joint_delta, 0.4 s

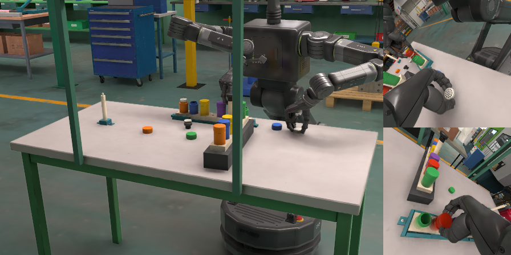R joints 112 15 -103 126 65 -92 121, 383 -3 100, 0 0 -100, 99 -14 0, 31, tips 15 23 124, 25 69 125, 6 69 125, -10 43 56, -22 42 51. L joints 78 76 -84 115 116 -67 -74, 341 267 16, 0 0 -100, 23 97 0, 27, tips 15 -24 124, 24 -66 126, 6 -66 126, -10 -40 66, -21 -39 59. Torso joints 220. Base. Camera 1934 921 632, -76 -56 -34, -58 81 -3

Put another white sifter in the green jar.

R485496481501473505513485t504536487i497481494m500483493r500500500l501500501 L524501473500504505497482t502478493i498511496m499511495r500500497l500500498 B500500500
